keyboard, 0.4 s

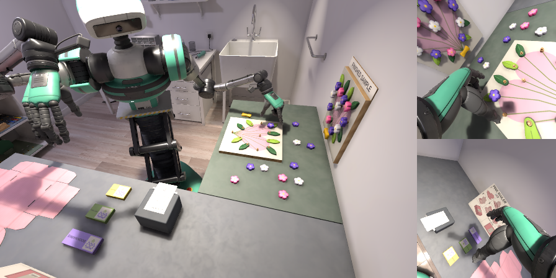R -380 276 408, 0 100 0, 19 0 -98, 96, tips 15 -12 123, 21 106 124, 4 106 125, -13 107 122, -28 104 102. L 287 591 825, -2 100 -1, -71 -1 71, 71, tips 15 12 123, 15 -105 124, 6 -43 77, -10 -40 66, -22 -39 60. Base. Camera 667, -4 65 76, 100 7 0

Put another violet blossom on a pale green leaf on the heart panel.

L> d5 s4 q3 j1 x20 thumb 0 -16 1 index 0 16 0
